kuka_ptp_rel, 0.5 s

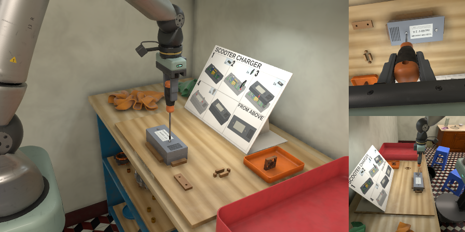R joints -14 20 1 104 -1 55 17, 508 125 1032, 0 0 -100, 2 100 0, 32. Torso joints 534. Camera 119 -633 1391, 42 79 -45, 88 -47 1

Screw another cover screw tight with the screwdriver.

PTP_REL {A1 8.70, A2 0.12, A3 11.07, A4 0.47, A5 -4.50, A6 -0.18, A7 -54.82}
GRIP(21.8)
